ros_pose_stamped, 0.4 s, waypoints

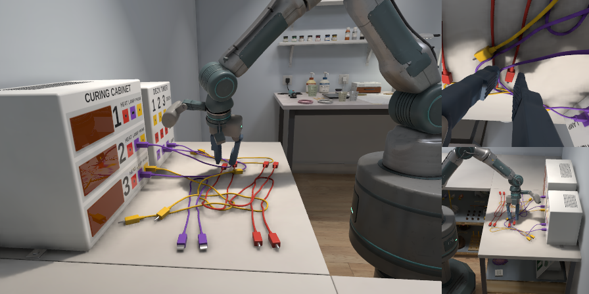R 533 220 38, 17 -34 -92, 97 22 10, 27. Base. Camera 164 904 314, 45 -84 -30, -88 -47 -3
pose: {position: {x: 0.5326, y: 0.2200, z: 0.0379}, orientation: {x: 0.618, y: 0.761, z: -0.079, w: 0.178}}
gripper: {position: 0.0269}
base: {forward: 0.0000, left: 0.0000, turn_left: 0.000}

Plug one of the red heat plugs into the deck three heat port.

pose: {position: {x: 0.5350, y: 0.2106, z: 0.0176}, orientation: {x: 0.610, y: 0.768, z: -0.074, w: 0.180}}
gripper: {position: 0.0209}
base: {forward: 0.0001, left: 0.0000, turn_left: 0.000}
